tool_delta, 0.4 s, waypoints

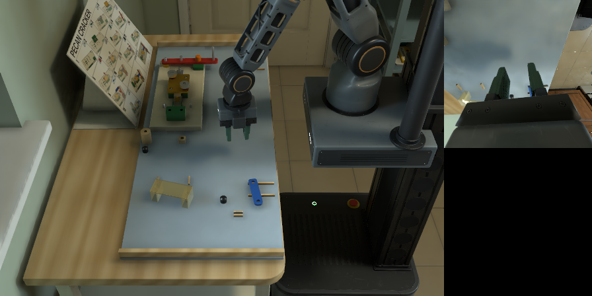R 20 937 1017, 0 100 1, 99 0 11, 36. Base. Camera 1025, -2 70 72, 100 2 0

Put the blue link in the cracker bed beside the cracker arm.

R363524520500499495500 B500500500
